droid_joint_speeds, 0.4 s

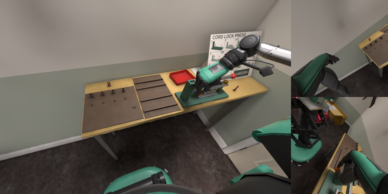R joints 73 96 -70 106 128 -77 -85, 372 -382 133, 2 0 -100, 2 100 0, 4, tips 15 33 124, 17 58 125, 6 45 63, -10 43 56, -22 41 51. L joints 94 101 -41 129 101 -91 32, 351 349 370, 0 0 -100, -100 0 0, 96, tips 15 12 123, 21 -106 124, 4 -106 125, -13 -107 122, -28 -104 102. Torso joints 221. Base. Head -18 42. Camera 144 -26 480, 60 -23 -77, -31 -95 5

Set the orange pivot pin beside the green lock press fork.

[0.00, -0.03, 0.01, -0.04, -0.01, -0.01, 0.00, 0.99, 0.000, 0.000, 0.000, 0.000, 0.000, 0.000, 0.000, 0.000, 0.000, 0.000, 0.000, 0.000, 0.000, 0.000, 0.000, 0.00, 0.00, 0.00, 0.00, 0.00, 0.00, 0.00, 0.00, 0.000, 0.000, 0.000, 0.000, 0.000, 0.000, 0.000, 0.000, 0.000, 0.000, 0.000, 0.000, 0.000, 0.000, 0.000, 0.000, 0.000, 0.000, 0.000, 0.00, 0.00]
